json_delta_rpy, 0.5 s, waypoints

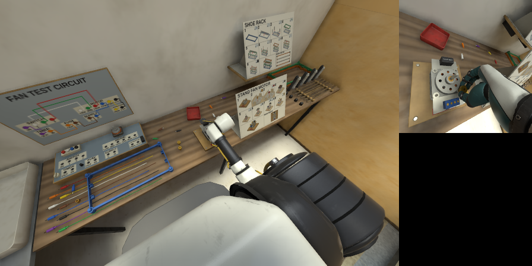R 421 -372 894, -1 0 -100, 80 -60 -1, 11, tips 18 35 123, 25 61 125, 6 61 124, -10 40 60, -21 40 54. Base. Head -29 55. Camera 53 -37 1553, 50 -28 -82, -49 -87 0

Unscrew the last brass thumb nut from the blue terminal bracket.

{"arm": {"position": {"x": 0.8, "y": -1.9, "z": 0.1}, "rotation": {"roll": 0.7, "pitch": -0.4, "yaw": 58.8}, "grip": 0.00, "thumb": {"thumb_x": -3.9, "thumb_y": 2.8, "thumb_z": -0.5}, "index": {"index_x": -1.7, "index_y": -1.8, "index_z": -0.7}, "middle": {"middle_x": -0.1, "middle_y": -0.6, "middle_z": 0.2}, "ring": {"ring_x": 0.1, "ring_y": 1.6, "ring_z": -3.9}, "little": {"little_x": -0.3, "little_y": 0.8, "little_z": -2.6}}, "base": {"forward": -0.1, "left": 0.1, "turn_left": 0.0}}
